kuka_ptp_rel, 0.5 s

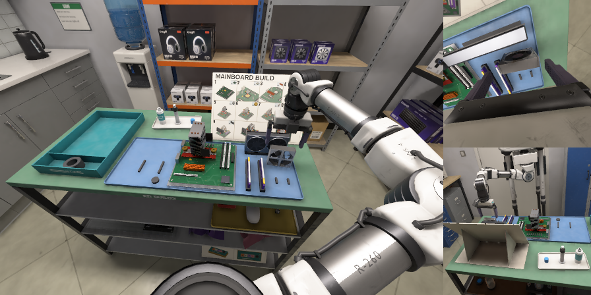R joints 84 103 -85 90 -77 94 29, 675 -334 122, 1 0 -100, -37 -93 0, 110. Torso joints 623. Base. Head -11 43. Camera 251 -16 540, 72 -14 -68, -20 -98 0

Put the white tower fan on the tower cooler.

PTP_REL {A1 0.33, A2 -2.38, A3 -2.53, A4 0.97, A5 -2.14, A6 -2.11, A7 -0.47}
